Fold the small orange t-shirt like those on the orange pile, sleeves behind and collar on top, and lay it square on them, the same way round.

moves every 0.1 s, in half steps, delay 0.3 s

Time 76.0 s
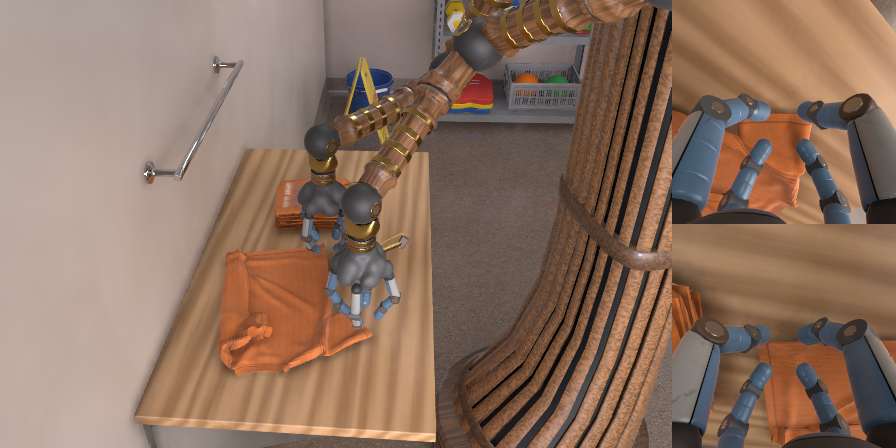C535 R486763599500600500435500424051t500465679i535500679m500535679r465500679e569677661 L507762533500600500598500478050t500535679i535500679m500465679r465500679e571633590

R503512499 L501510498
L503506499
hold
hold
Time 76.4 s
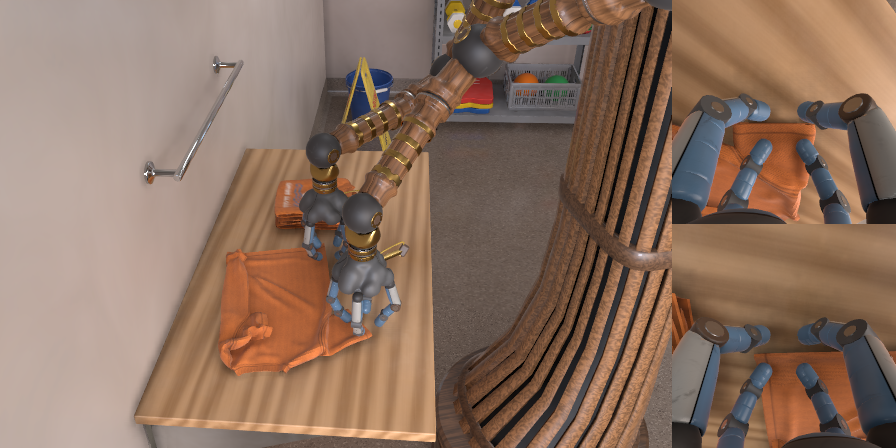C535 R487767599500600500435500424051t500465679i535500679m500535679r465500679e569677660 L507767533500600500598500478050t500535679i535500679m500465679r465500679e571635588

hold
L502498501
hold
L500498500
R501498498
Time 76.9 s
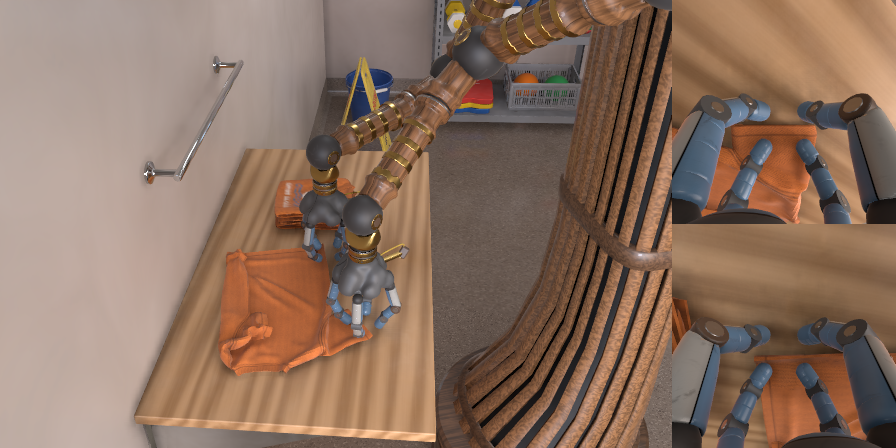C535 R487767599500600500435500424051t500465679i535500679m500535679r465500679e569677660 L507767533500600500598500478050t500535679i535500679m500465679r465500679e571635588

hold
hold
hold
hold
